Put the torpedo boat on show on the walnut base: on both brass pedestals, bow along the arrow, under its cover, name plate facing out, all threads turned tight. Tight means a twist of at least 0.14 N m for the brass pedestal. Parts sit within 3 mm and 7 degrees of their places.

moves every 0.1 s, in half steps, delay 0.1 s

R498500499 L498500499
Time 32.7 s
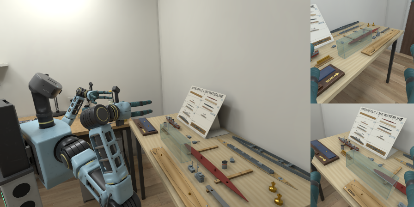C515 R476548435545514588589491456112t519434631i519566631m481566631r481434631e468613372 L406562550584509447446503416112t519566631i519434631m481434631r481566631e323617551

R498496499 L498496499
R498490499e500492500 L498490499e500490500
R498480499e500480500 L498480499e500480500
R498468499e499470502 L498468499e500470500
R498458499e500460500 L498458499e500458500
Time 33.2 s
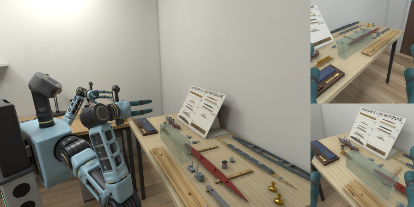C515 R476546435545514588589491456112t519434631i519566631m481566631r481434631e468610372 L406560550584509447446502416112t519566631i519434631m481434631r481566631e323614551

R499446497e501448498 L498446499e502450501
R497438497e502438496 L498438499e503442503
R496436498e502436496 L497436497e503442503
R496438498e503438499 L497438497e503442503
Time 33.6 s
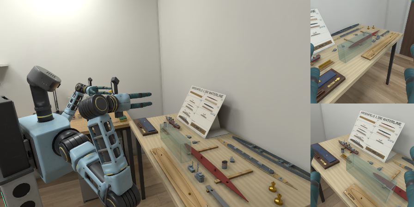C515 R476537434545515588589491456112t519434631i519566631m481566631r481434631e468600372 L406551550584509447446502416112t519566631i519434631m481434631r481566631e323605551

R498442499e500444500 L498442499e502444501
R498444499e500446500 L498444499e500444500
R498444499e500446500 L498444499e500446500
R498446499e500448500 L498446499e500448500
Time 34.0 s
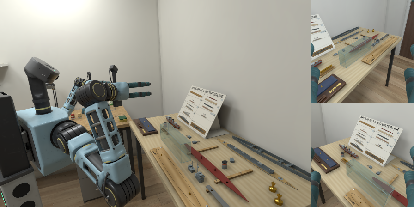C515 R476527435545515588589491456112t519434631i519566631m481566631r481434631e468591372 L406541550584510447446502416112t519566631i519434631m481434631r481566631e323596552

R498448499e499450502 L498448499e500450500
R498446499e500448500 L498448499e500448500
R498448499e500448500 L498448499e500448500
R496448498e500450500 L498448499e500448500
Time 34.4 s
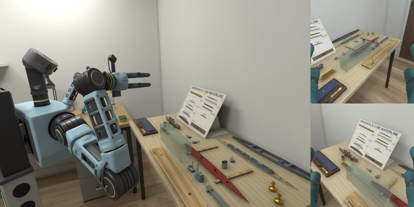C515 R476520435545515588589491456112t519434631i519566631m481566631r481434631e468584372 L406534550584509447446502416112t519566631i519434631m481434631r481566631e323590552

R496450498e499452502 L498448499e500450500
R496450498e499452502 L497448497e501450498
R499446497e500448500 L497446497e500448500
R499446497e500448500 L496448498e500448500
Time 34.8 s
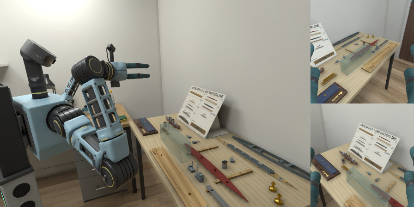C515 R476510435545514588589491456112t519434631i519566631m481566631r481434631e468574372 L406524550584509447446502416112t519566631i519434631m481434631r481566631e323579552

R499444497e500446500 L498446499e500446500
R498446499e500446500 L498446499e500446500
R498446499e500446500 L498444499e502446501
R498446499e500448500 L498446499e500448500
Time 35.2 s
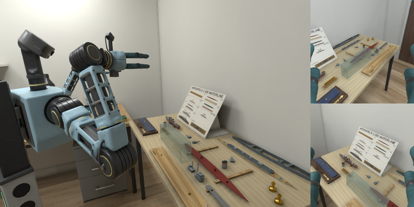C515 R476501435545515588589491456112t519434631i519566631m481566631r481434631e468565372 L406515550584509447446502416112t519566631i519434631m481434631r481566631e323570552

R496446498e500446500 L498446499e500446500
R496446498e500448500 L498446499e500446500
R496448498e498450499 L496448498e500448500
R498448499e498450499 L496448498e501450498
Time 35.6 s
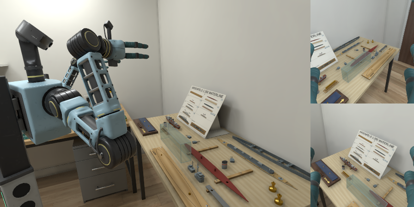C515 R476492435545515588589491456112t519434631i519566631m481566631r481434631e468556372 L406506550584509447446502416112t519566631i519434631m481434631r481566631e323561552

R498448499e497450501 L497450497e501450498
R498452499e498454504 L499452497e499450497
R496460498e496462505 L498458499e497454497
R496470498e497472503 L498468499e497466497
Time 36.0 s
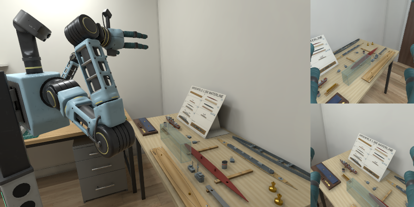C515 R476484435545514588589491456112t519434631i519566631m481566631r481434631e468549372 L406498550584509447446502416112t519566631i519434631m481434631r481566631e323553551

R498480499
hold
L498496499
hold
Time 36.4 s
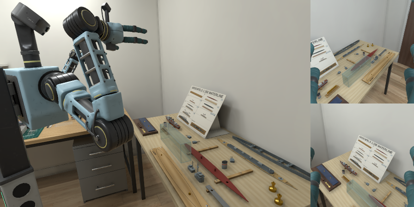C515 R476481435545514588589491456112t519434631i519566631m481566631r481434631e468546372 L406496550584509447446502416112t519566631i519434631m481434631r481566631e323551551

R497498497
hold
hold
B501500500
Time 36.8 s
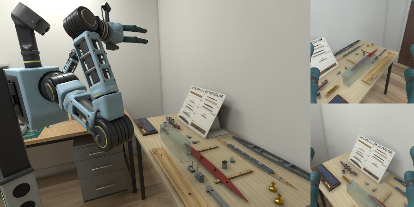C515 R476481435545514588589491456112t519434631i519566631m481566631r481434631e468546372 L406495550584509447446502416112t519566631i519434631m481434631r481566631e323551551

B505497502
B514493506
B524489510
B534485514
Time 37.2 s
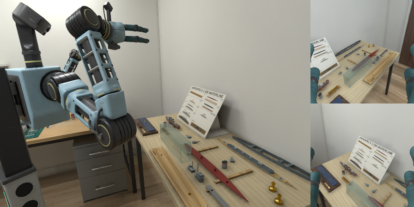C515 R480481438544514589590491457112t519434631i519566631m481566631r481434631e474546376 L408495552585509448448503415112t519566631i519434631m481434631r481566631e326551553

B542481518
B548477521
B554475523
B558474524
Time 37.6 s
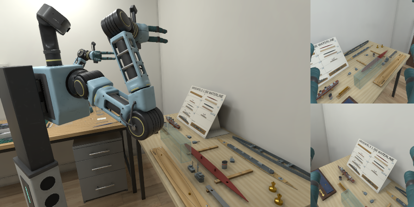C515 R501481454538514591592491463112t519434631i519566631m481566631r481434631e497546391 L422495564588509453453502412112t519566631i519434631m481434631r481566631e339551559

B561473525
B562472526
B561472526
B559473525
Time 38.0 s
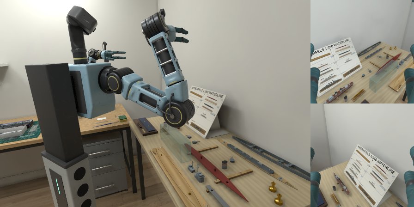C515 R522481474532515594595491469112t519434631i519566631m481566631r481434631e518546407 L436495578591510459458502409112t519566631i519434631m481434631r481566631e352551566

B555475523
B549477521
B542481518
B535484514
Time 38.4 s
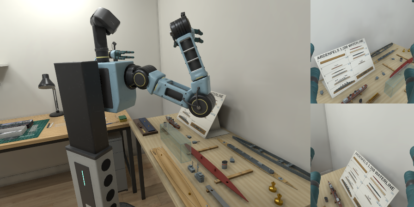C515 R544481496525515596597491476112t519434631i519566631m481566631r481434631e548546433 L451495595593510465465502406112t519566631i519434631m481434631r481566631e368551578

B526488511
B516492507
B507497503
hold
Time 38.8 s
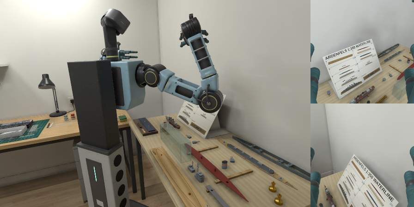C515 R550481504523515596597491478112t519434631i519566631m481566631r481434631e556546441 L455495600594510467467502406112t519566631i519434631m481434631r481566631e373551581

hold
hold
hold
hold
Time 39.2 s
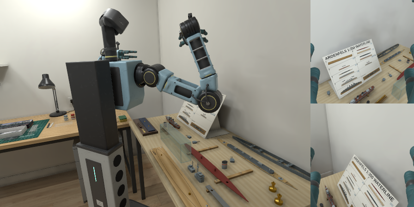C515 R549481503523514596597491478112t519434631i519566631m481566631r481434631e555546440 L454495600594509467467503406112t519566631i519434631m481434631r481566631e373551581

R500500500
hold
hold
hold
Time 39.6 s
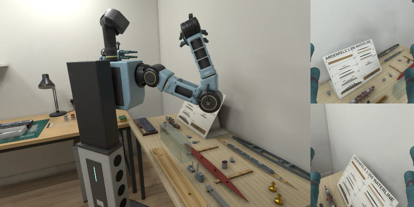C515 R549481503523514596597491478112t519434631i519566631m481566631r481434631e555546440 L454495600594509467467502406112t519566631i519434631m481434631r481566631e373551581

hold
hold
E508501
E532504
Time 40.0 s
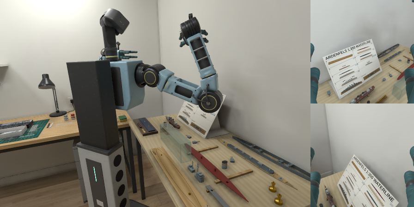C515 R549481503523515596597491478112t519434631i519566631m481566631r481434631e555546440 L455495600594509467467502406112t519566631i519434631m481434631r481566631e373551581

E565509
E597513
E616515
E615515
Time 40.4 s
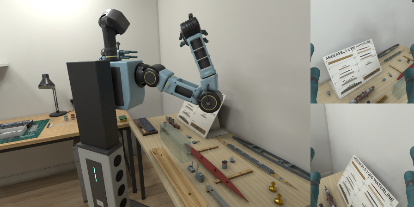C515 R549481503523514596597491478112t519434631i519566631m481566631r481434631e555546440 L455495600594509467467502406112t519566631i519434631m481434631r481566631e373551581

E595513
E561508
hold
hold
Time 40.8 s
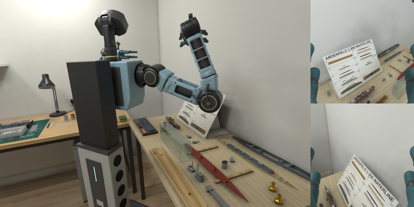C515 R549481503523514596597491478112t519434631i519566631m481566631r481434631e555546440 L455495600594509467467502406112t519566631i519434631m481434631r481566631e373551581

hold
hold
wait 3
Re491500482
Re482498463
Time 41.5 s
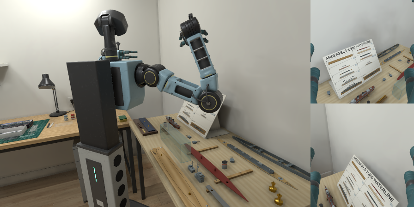C515 R549481503523514596597491478112t519434631i519566631m481566631r481434631e555546440 L455495600594509467467502406112t519566631i519434631m481434631r481566631e373551581

Re475498451
Re469496444
Re465494443
Re463492444
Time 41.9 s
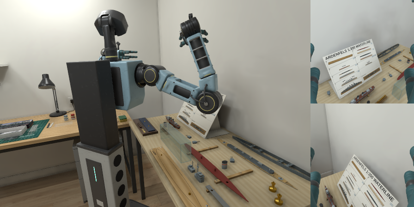C515 R549481503523515596597491478112t519434631i519566631m481566631r481434631e552546434 L455495600594509467467502406112t519566631i519434631m481434631r481566631e373551582

Re461490444
R504494499504498501500t500507500i500493500m500493500r500507500e465494453 L501500504496498499500t500493500i500507500m500507500r500493500
R522470498519492510500t500512500i500488500m500488500r500512500e476500471 L510506522474492494500t500488500i500512500m500512500r500488500
R545442499538488517500t500511500i500489500m500489500r500511500e490508494 L520508546446484489500t500488500i500512500m500512500r500488500
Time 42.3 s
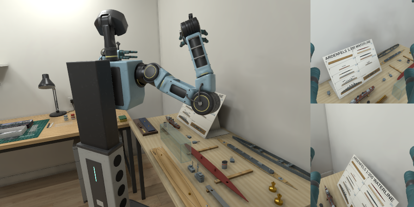C515 R550481503523514596597492478108t519438631i519562632m481562632r481438632e545544424 L455495600594509468468501405108t519562631i519437631m481437631r481563631e373551581

R568410491559484522500t500511499i500489499m500489499r500511499e498518509 L525504572417478482500t500489500i500511500m500511500r500489500
R585390478575484520500t500511500i500489500m500489500r500511500e503524518 L523494589396476473500t500489500i500511500m500511500r500489500
R599378453587488519500t500511500i500489500m500489500r500511500e504530522 L512486600383478464500t500489500i500511500m500511500r500489500
R610376430595496517500t500512500i500488500m500488500r500512500e505532526 L497482606377482456500t500489500i500511500m500511500r500489500
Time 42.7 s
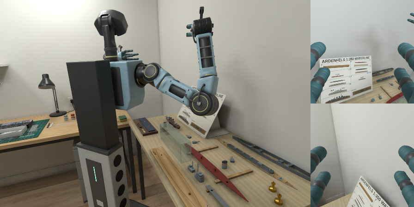C515 R559468503515490598599506486083t519451631i519550631m481550631r481450631e545546425 L458495610597490477475467409083t519549631i519449631m481449631r481551631e375556579

R618390407598504518500t500512500i500489500m500489500r500511500e504536530 L482484612375486450500t500489500i500511500m500511500r500489500
R622408390596512518500t500512500i500489500m500489500r500511500e502536532 L468492616374490446500t500489500i500511500m500511500r500489500
R626432374592518519500t500505500i500489500m500489500r500511500e502536532 L458504618375496442500t500488500i500511500m500511500r500489500
R626452364588522520500t500505500i500495500m500495500r500505500e502532532 L448518619375498440500t500488500i500512500m500512500r500488500
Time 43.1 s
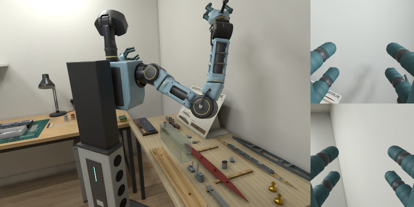C515 R578448490517444581598521494055t519466631i519537631m481537631r481463631e546551429 L457492629591459504467422447057t519535631i519462631m481462631r481538631e377563575

R624476356582524522500i500495500m500495500r500505500e499530529 L442534618378500437500t500494500i500512500m500512500r500488500
R621498353577528525500t500506499i500493499m500493499r500507499 L438552618378502435500t500495500i500506500m500506500r500494500
R618520349573530526500t500513497i500481495m500481495r500519495 L437572614379502430500t500498499i500502499m500502499r500498499
R613538349570532529500t500499500i500499500m500499500r500501500 L438592609380502430500t500492498i500509497m500509497r500491497
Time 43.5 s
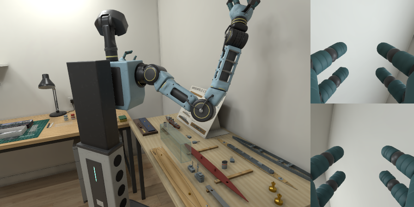C515 R599442466534417544593536496042t519471631i519530631m481530631r481470631e546555434 L449496649574445539439421506034t519525631i519475632m481475632r481526632e376566571

R606556351566532532500t500496501 L439612601382500429500t500499500i500502500m500502500r500498500
R600572354561532536500 L443630589382500429500
R593588356557534537500 L447648574382498427500i500498501m500498501r500502501
R587600359556534539500 L454662560380498428500
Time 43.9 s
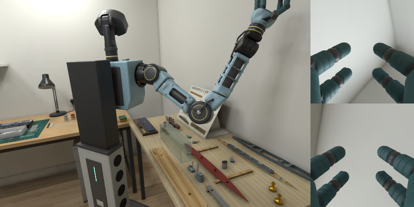C515 R618450441553415505585553497039t519472631i519527631m481527631r481473631e543557431 L439513668555458572416470546027t519522631i519478631m481478631r481522631e368564569

R579616368554534542500 L465676540380496430500t500501500
R573628376551532545500 L476684521381496434500
R562640382549530547500 L488686495382494436500
R553648387548530549500 L497682472381494438500
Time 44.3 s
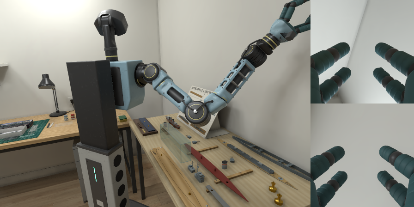C515 R632468418568433470571571501041t519471631i519528631m481528631r481472631e539556426 L433542676544494590418538542030t519523631i519477631m481477631r481523631e360559569

R541656396547528552500 L509676448382492442500
R533662403547526552500 L516670428383492446500
R523670413545524554500 L525658405381494448500
R513674422544522557500 L532642386380494451500e497504495
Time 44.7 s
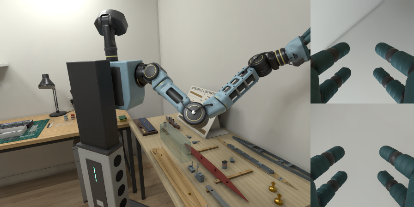C515 R640494400575464445549586511041t519471631i519529631m481529631r481471631e537557425 L433573670545538581438578498030t519523631i519477631m481477631r481523631e357556569

R501678434544520559500 L537622366378496453500
R491682442544518559500 L544602350379498457500
R480682454545516561500 L544574338378502459500
R470682462543514563500 L543550332381504463500
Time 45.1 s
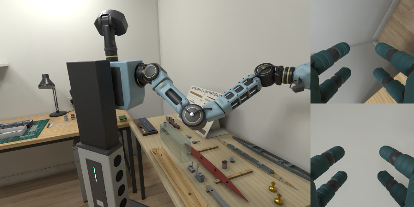C515 R642524387573504432523593529041t519471631i519529631m481529631r481471631e535559425 L439596649558568545461572442030t519523631i519477631m481477631r481523631e356557567

R456682474546510565500 L539522339388508467500
R446682485548508564500 L532502351397510471500
R436678500550504564500 L523484372411512476500
R429674512552500565500 L514476395427512480500
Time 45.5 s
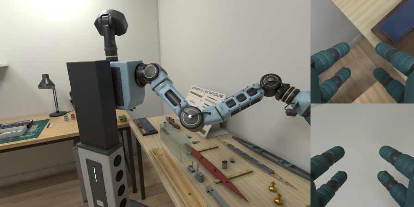C515 R635560382557550435490583555041t519471631i519529631m481529631r481471631e533562426 L447603618573568492469523408030t519523631i519477631m481477631r481523631e357561564

R418668527558494565500 L507480432453510485500
R409658540564490564500
R403646556570484562500
R400632569575482557500
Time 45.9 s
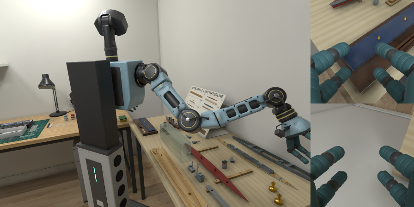C515 R623585386537581454465558574041t519471631i519529631m481529631r481471631e532564427 L448600607577558472466501406030t519523631i519477631m481477631r481523631e357563563

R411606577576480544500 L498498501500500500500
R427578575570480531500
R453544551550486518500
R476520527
